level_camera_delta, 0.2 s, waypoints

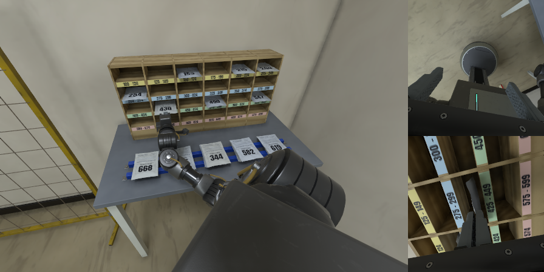R -191 445 718, -21 -1 98, 0 100 0, 3. L -274 112 -47, 0 100 0, 55 0 83, 110. Base. Head -57 39. Camera 1401, 0 63 78, 100 0 0

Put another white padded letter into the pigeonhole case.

R490510535500500500497 L500500500 B500500500 E501500
